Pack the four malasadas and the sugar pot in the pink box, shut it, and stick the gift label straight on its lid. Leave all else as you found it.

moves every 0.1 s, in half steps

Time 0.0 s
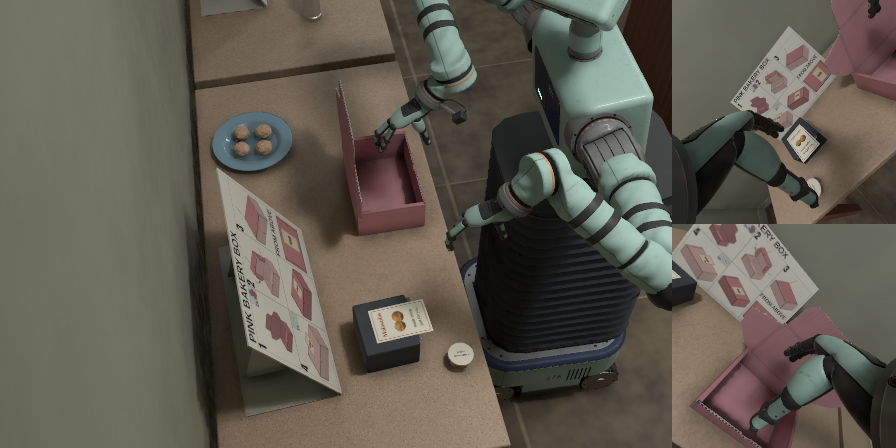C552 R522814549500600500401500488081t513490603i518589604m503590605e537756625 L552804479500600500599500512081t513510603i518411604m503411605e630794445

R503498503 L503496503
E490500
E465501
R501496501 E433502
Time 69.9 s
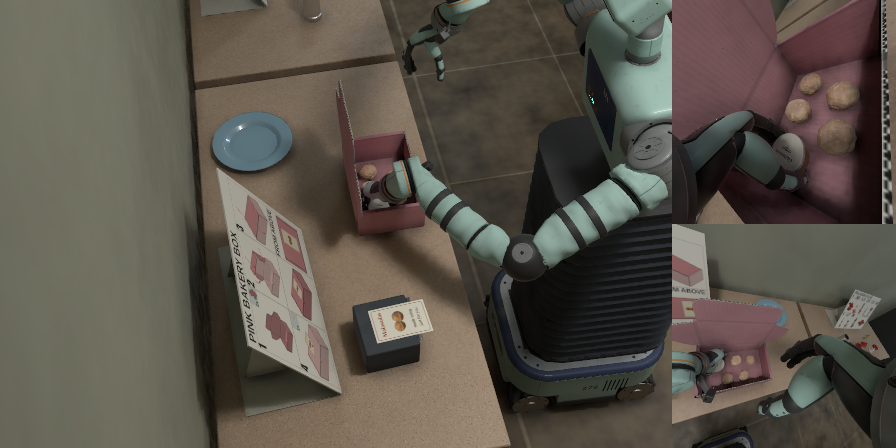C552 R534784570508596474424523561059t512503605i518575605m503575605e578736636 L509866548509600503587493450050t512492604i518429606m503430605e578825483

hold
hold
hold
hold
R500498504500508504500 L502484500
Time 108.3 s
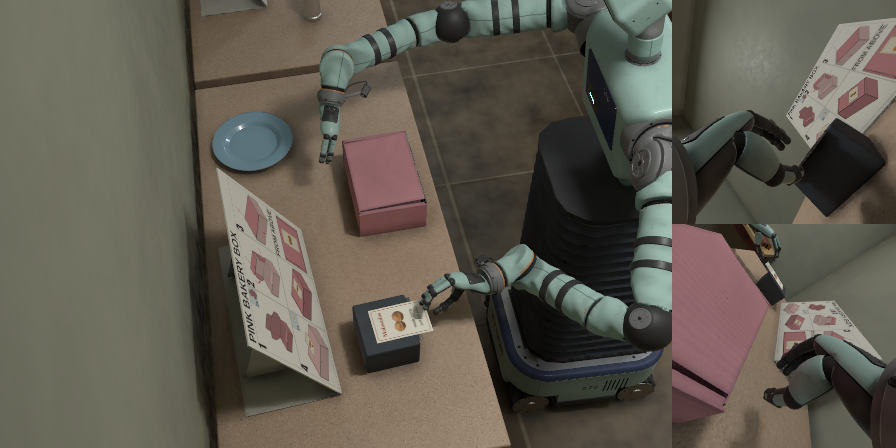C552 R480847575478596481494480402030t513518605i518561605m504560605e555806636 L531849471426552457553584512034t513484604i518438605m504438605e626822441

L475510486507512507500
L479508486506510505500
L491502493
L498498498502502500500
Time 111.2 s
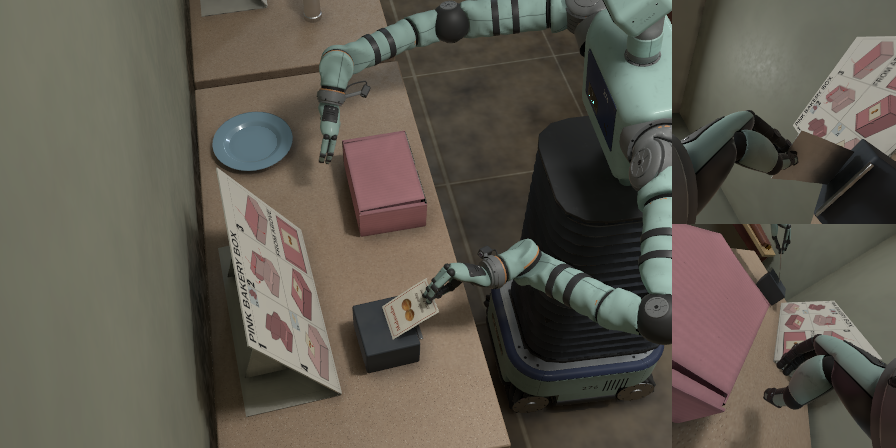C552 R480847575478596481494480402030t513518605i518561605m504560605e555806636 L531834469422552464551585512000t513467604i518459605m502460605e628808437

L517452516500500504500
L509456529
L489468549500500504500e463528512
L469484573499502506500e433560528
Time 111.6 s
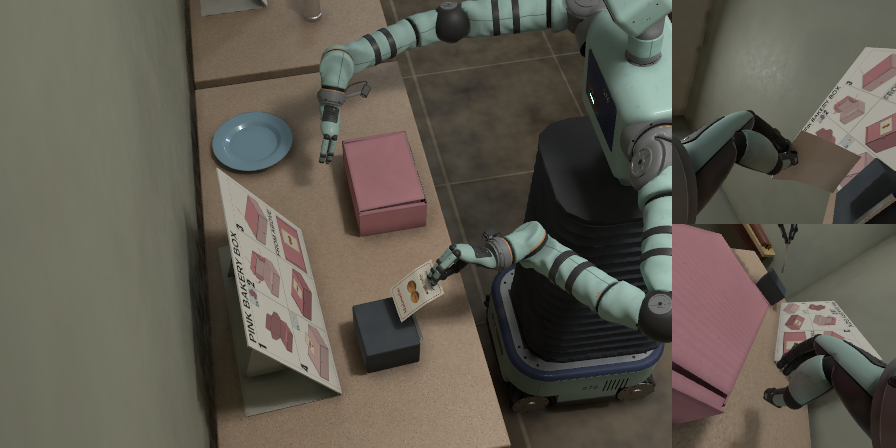C552 R480847575478596481494480402030t513518605i518561605m504560605e555806636 L532825475421550464549586512000t513467604i518459605m502460605e626808438

L459494590e420574540
L462496599502504502500e419572552
L468496601502504502500e420564560
L474496600500504502500e423556567
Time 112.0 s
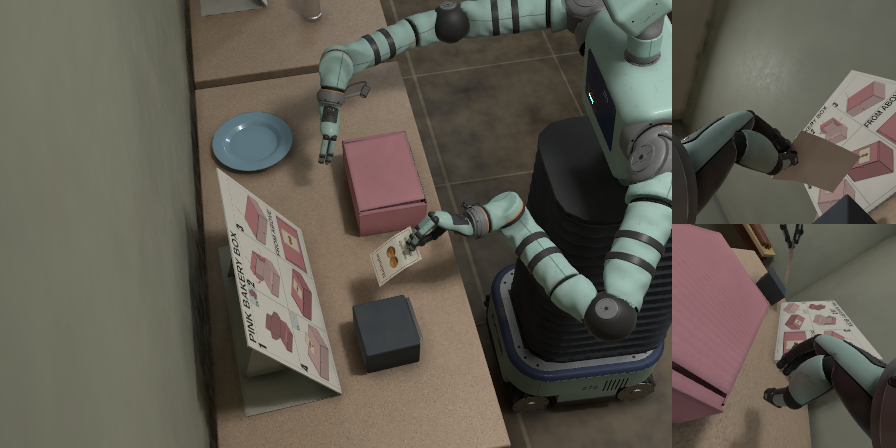C552 R480848575478596481494480402030t513518605i518561605m504560605e555806636 L523825496420548465548587512000t513467604i518459605m502460605e608824449

L476496602500504500500e428548573
L478496602e432540580
L480494603500504498500e438532582
L482496603t501480492m502507496e443526585
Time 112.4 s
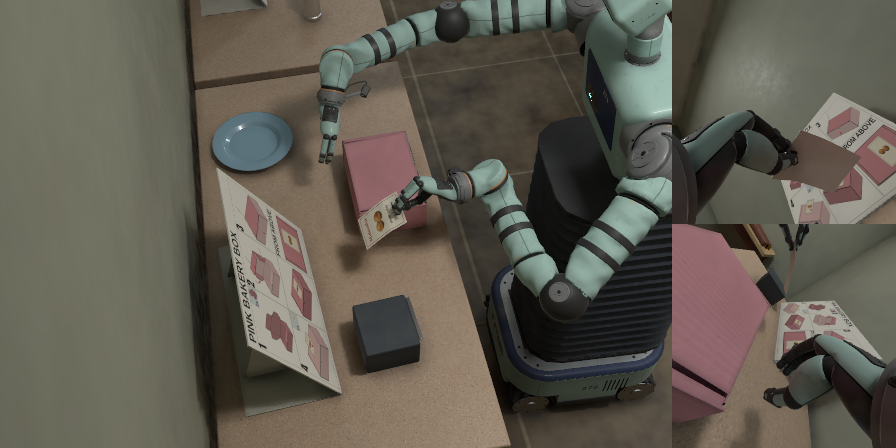C552 R480848575478596481494480402030t513518605i518561605m504560605e555806636 L517824518419549467548587510000t513467604i518459605m502460605e593834467

L484496603500504498500e447520587
L486494601e453512590
L486494601500502498500e459508592
L488496601500504498500e467502593
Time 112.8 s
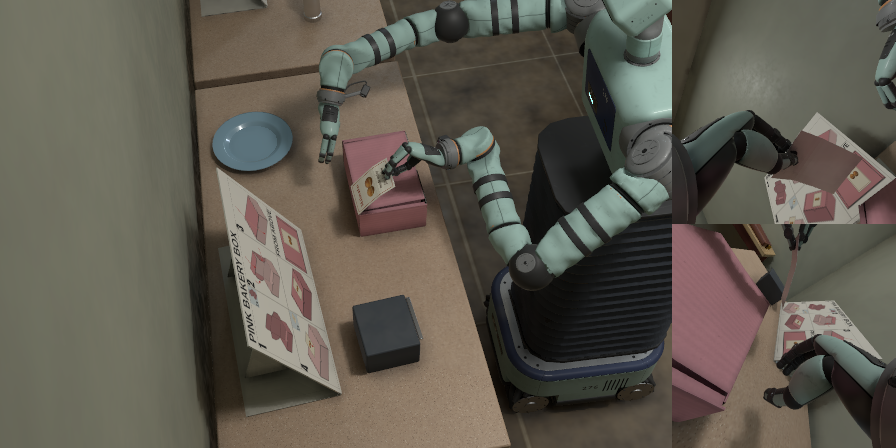C552 R480847575478596481494479402030t513518605i518561605m504560605e555806636 L513824541420550468550586510000t513467604i518459605m503460605e582837488

L490500602500504496500e473500592
L492502600500502496500e479494592
L496504586500502496500e486492579
L498506566e492494560
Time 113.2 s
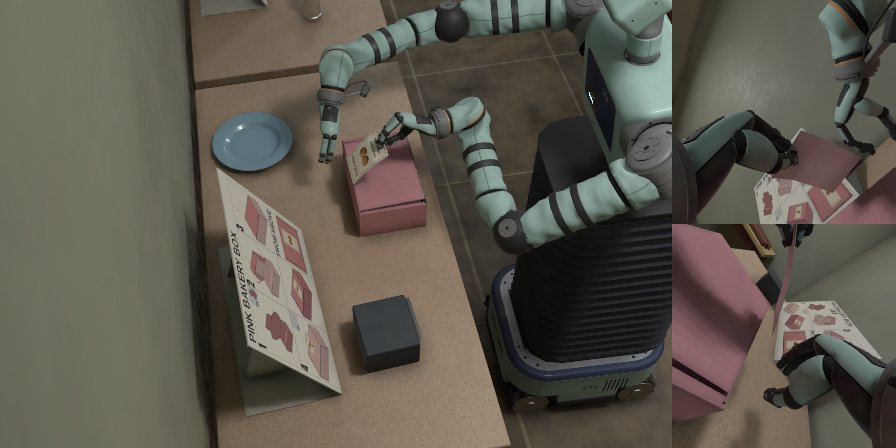C552 R480847575478596481494479402030t513518605i518561605m504560605e555806636 L511825563421552468553585509000t513467604i518459605m503460605e578837508

L500504538
L501500512500502500500
hold
L502496496
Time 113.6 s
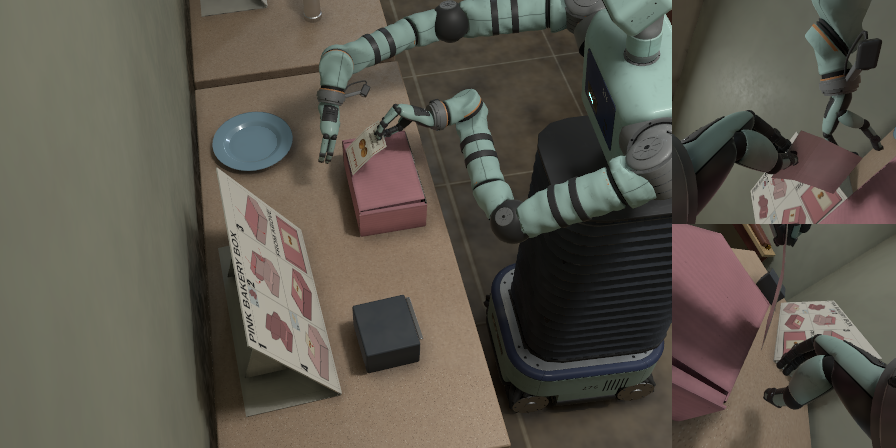C552 R480848575478596481494479402030t513518605i518561605m504560605e555806636 L511826569421553469553584508000t513467604i518459605m503460605e577837513

hold
hold
hold
L502498496
L503498494
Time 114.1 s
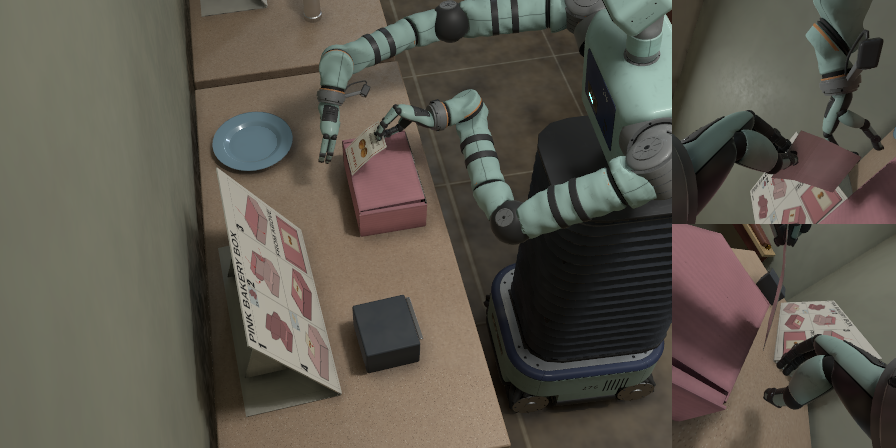C552 R480848575478596481494479402030t513518605i518561605m504560605e555806636 L511826568421553469553584508000t513467604i518459605m503460605e577837513

hold
L502496498
hold
R504492498500502500500t500503500i500498500m500497500 L502500498498500500500
R503474494504504498500t500504499i500499500m500499500 L502514498490502499500
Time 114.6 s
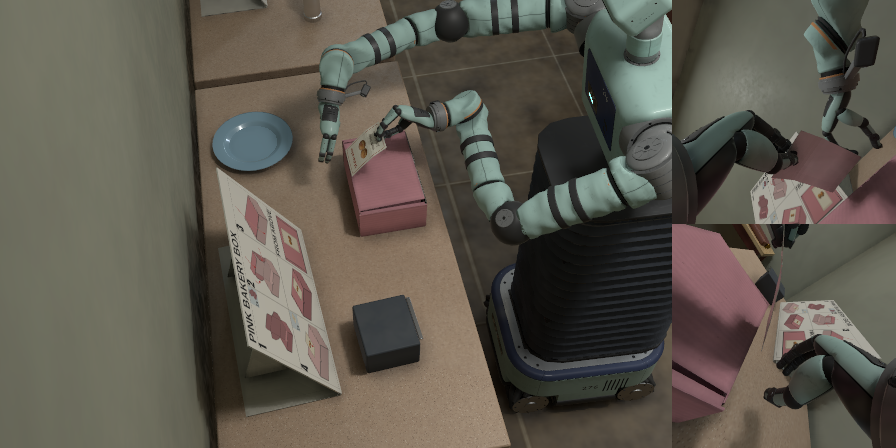C552 R480847575478596482493480402028t513519605i518560605m504559605e555806636 L511827568421552469553584507000t513467604i518459605m503460605e577837512

R505458488506504497500t501511498i499494499m500497499 L504528498486504499500
R517462486507502495500t500501500i499500500m500499500 L514530499490502497500
R527472487507498493500t500506499i500496500m500497500 L524528502
R535478489507496493500t499496501i500501501m500500501 L530526505498500498500
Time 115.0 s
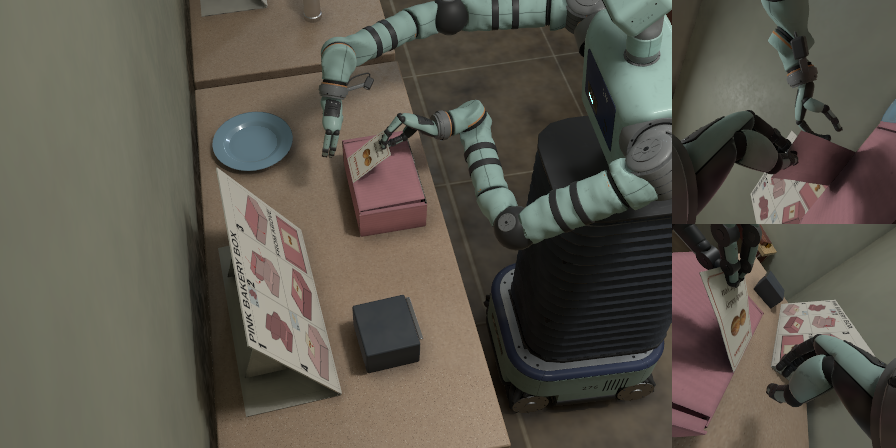C552 R483840572482598487492485401019t513525604i517557605m504557605e554800637 L514834569421552466554584501000t513467604i518459605m503460605e579839511

R539482488507494491500 L528524503500500496500e510514499
R546488486507494489500t500496501i500501500 L526526503503500494500
R552494485507494489500 L522528502501500494500
R558506484507492487500 L518530502501500492500
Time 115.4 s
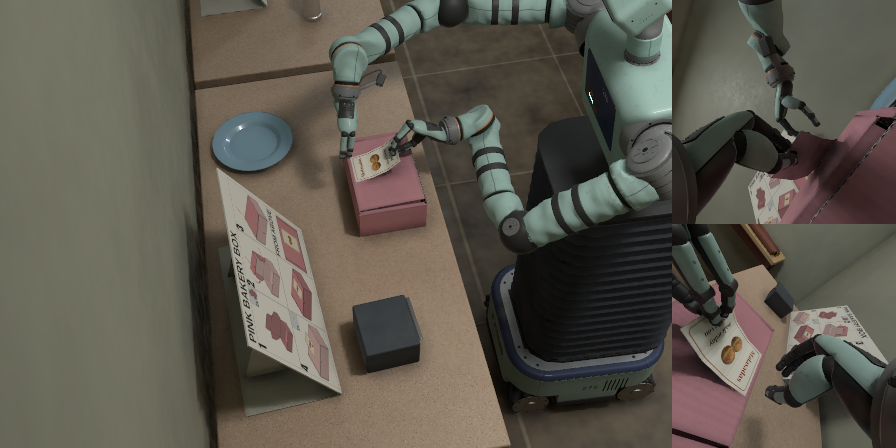C552 R493839570490599492495491400023t513522605i517557605m504558606e554798640 L519841569423555467558581501000t513467604i518459605m503460605e582844511

R560518484507492487500 L514530501501500492500
R548528487507494491500 L510522499
R531530491505498494500 L506510499502500498500
R517530494
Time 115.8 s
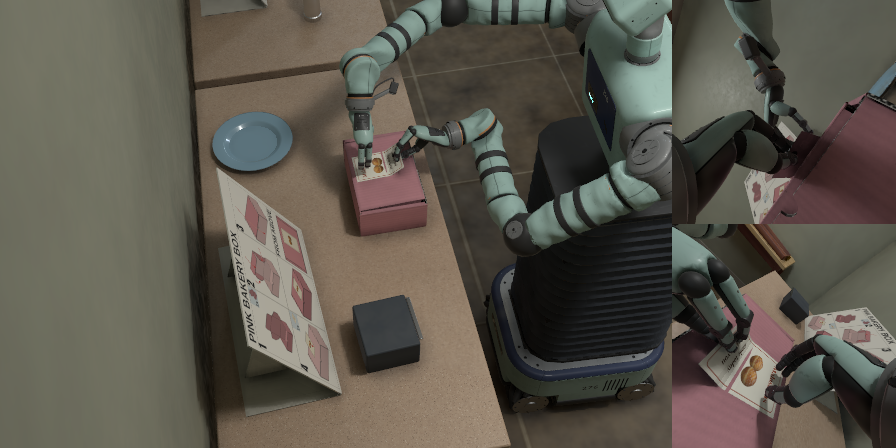C552 R502845567496600496498496400023t513521605i517558605m504558606e555800642 L520845570425558467561580502000t513467604i518459605m503460605e585846512

R506526497 L500500498500500498500
R502516498
R502508498
Lt501479490i498513494
